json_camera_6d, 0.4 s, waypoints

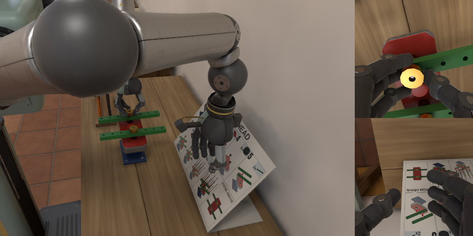R 78 103 647, -9 80 60, -30 -59 75, 34, tips 0 -26 145, 23 25 147, 0 26 147, -23 25 147. L -181 -29 995, -7 80 59, 100 8 2, 23, tips 0 20 145, 23 -10 144, 0 -22 147, -23 -9 144. Base. Camera 746, 8 -80 -59
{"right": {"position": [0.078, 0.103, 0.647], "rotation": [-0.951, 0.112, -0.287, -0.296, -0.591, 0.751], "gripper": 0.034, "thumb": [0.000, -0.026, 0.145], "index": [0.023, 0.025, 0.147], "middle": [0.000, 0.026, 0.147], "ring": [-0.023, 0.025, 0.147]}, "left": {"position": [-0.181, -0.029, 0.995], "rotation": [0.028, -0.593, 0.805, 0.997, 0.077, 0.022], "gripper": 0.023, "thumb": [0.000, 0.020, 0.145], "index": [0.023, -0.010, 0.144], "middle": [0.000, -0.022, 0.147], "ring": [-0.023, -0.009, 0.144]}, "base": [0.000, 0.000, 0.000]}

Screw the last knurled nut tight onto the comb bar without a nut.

{"right": {"position": [0.078, 0.103, 0.647], "rotation": [-0.951, 0.112, -0.287, -0.296, -0.590, 0.751], "gripper": 0.034, "thumb": [0.000, -0.026, 0.145], "index": [0.023, 0.026, 0.147], "middle": [0.000, 0.026, 0.147], "ring": [-0.023, 0.024, 0.147]}, "left": {"position": [-0.182, -0.028, 0.994], "rotation": [0.804, -0.297, 0.516, 0.589, 0.513, -0.624], "gripper": 0.009, "thumb": [0.000, 0.008, 0.141], "index": [0.023, -0.010, 0.144], "middle": [0.000, -0.006, 0.142], "ring": [-0.023, -0.010, 0.144]}, "base": [0.000, 0.000, 0.000]}
